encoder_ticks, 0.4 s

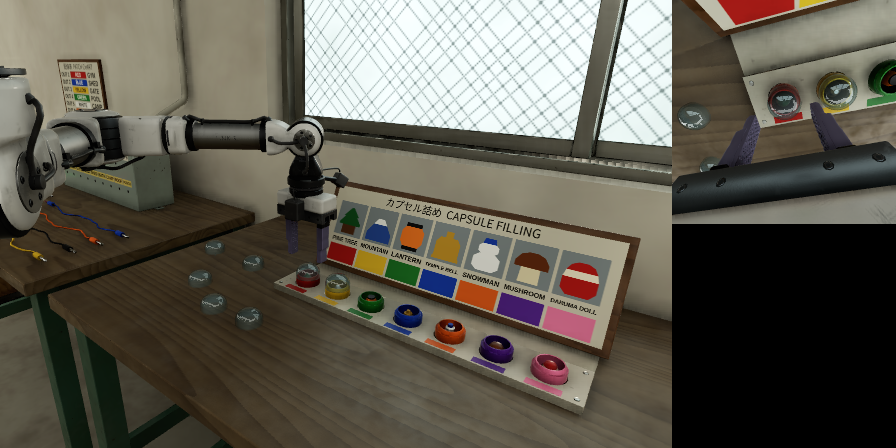R joints -53 89 90 106 -89 -90 -54, 733 4 81, 1 0 -100, 3 -100 0, 63. Torso joints 648. Base. Camera 137 -526 416, 75 58 -33, 62 -79 2
1440,3063,3072,3253,1038,1027,1434,63,648,0,0,2048

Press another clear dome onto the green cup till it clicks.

1330,3051,3063,3231,1044,1012,1572,63,648,0,0,2048
